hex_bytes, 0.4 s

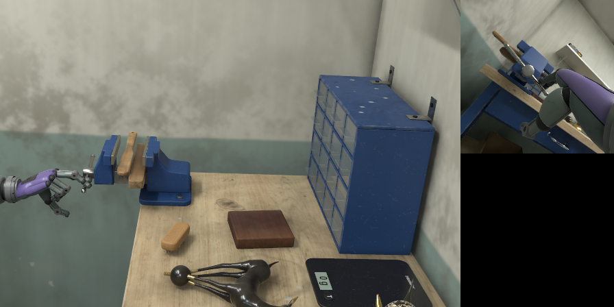R -347 673 1316, 82 57 5, 57 -82 4, 89, tips 15 -2 122, 25 103 119, 5 99 123, -9 32 79, -18 32 71. Camera 1554, 2 37 93, 100 -6 0

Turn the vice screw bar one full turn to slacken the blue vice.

A6065A9188008018001F08008008007F27BA80D80E80C7FE800800800800800800
